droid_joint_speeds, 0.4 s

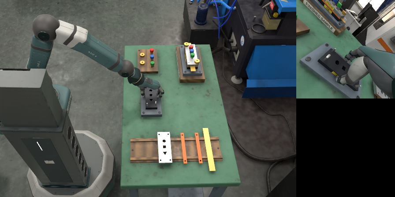R joints 88 14 120 9 -2, 89 -512 38, -2 0 -100, 5 -100 0, 52, tips 15 13 124, 24 80 126, 7 80 126. Torso joints 483. Base. Camera -786 -507 1171, 60 1 -80, 2 -100 1

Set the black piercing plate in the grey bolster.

[0.00, 0.00, 0.00, 0.00, 0.00, 0.28, 0.000, -0.021, 0.000, 0.000, 0.018, 0.001, 0.000, 0.018, 0.000, -0.001, 0.000, 0.000, 0.000]
